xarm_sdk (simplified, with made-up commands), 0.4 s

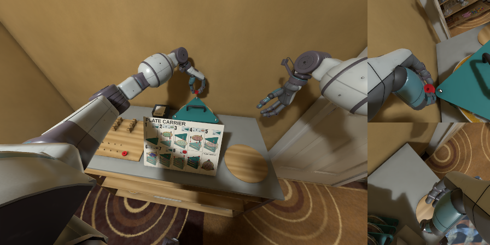R 748 -171 290, -34 63 -70, 30 -63 -71, 44, tips 22 26 153, 30 90 154, 6 90 154. L 853 229 249, -1 -1 -100, -52 86 0, 22, tips 22 -36 153, 30 -78 154, 5 -79 154. Base. Head 22 46. Camera 119 30 708, 65 26 -72, 37 -93 0
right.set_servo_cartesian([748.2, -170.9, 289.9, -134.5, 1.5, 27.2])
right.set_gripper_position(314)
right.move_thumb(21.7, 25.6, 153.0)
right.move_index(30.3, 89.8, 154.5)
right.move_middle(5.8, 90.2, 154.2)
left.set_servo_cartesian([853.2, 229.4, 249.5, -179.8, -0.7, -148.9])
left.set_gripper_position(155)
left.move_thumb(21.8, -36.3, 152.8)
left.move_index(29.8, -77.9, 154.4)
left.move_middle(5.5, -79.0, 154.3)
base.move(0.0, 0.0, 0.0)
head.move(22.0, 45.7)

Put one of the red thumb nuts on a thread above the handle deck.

right.set_servo_cartesian([748.4, -170.8, 289.8, -134.5, 1.5, 27.2])
right.move_thumb(21.5, 25.7, 153.0)
right.move_index(30.3, 89.7, 154.5)
right.move_middle(5.9, 91.1, 154.2)
left.set_servo_cartesian([844.9, 224.0, 244.5, -179.3, -0.7, -149.4])
left.set_gripper_position(49)
left.move_thumb(20.8, -46.3, 150.8)
left.move_index(29.1, -71.9, 151.9)
left.move_middle(6.5, -73.0, 152.3)
base.move(0.1, 0.0, 0.0)
